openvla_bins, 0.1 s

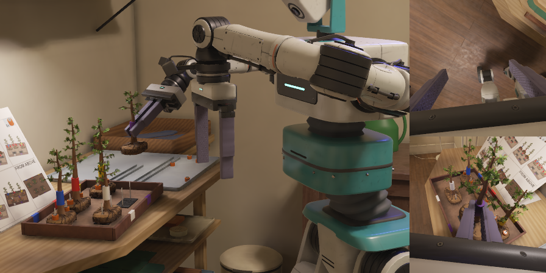R -197 -16 1863, -59 69 -43, -69 -13 72, 12. L 19 55 1357, 2 98 20, -33 -18 93, 128. Base. Camera 559, -2 -98 -20

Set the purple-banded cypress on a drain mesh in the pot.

123 135 116 128 124 127 18 128 128 128 128 128 128 255 128 128 128
